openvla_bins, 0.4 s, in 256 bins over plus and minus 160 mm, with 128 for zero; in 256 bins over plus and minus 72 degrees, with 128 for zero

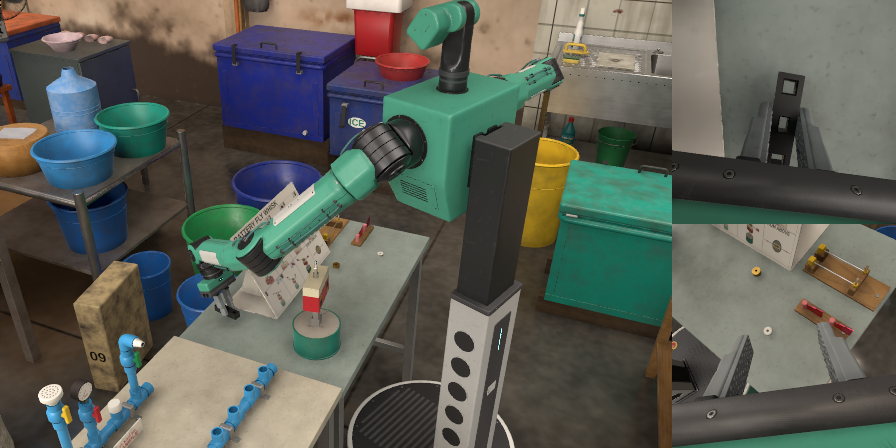R 247 -198 2254, -65 75 12, -38 -46 80, 60. L -340 267 1965, 30 90 30, -56 42 -71, 21. Base. Camera 1277, 0 -86 -51

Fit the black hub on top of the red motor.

128 128 128 128 128 128 138 101 129 77 128 128 128 0 128 128 128
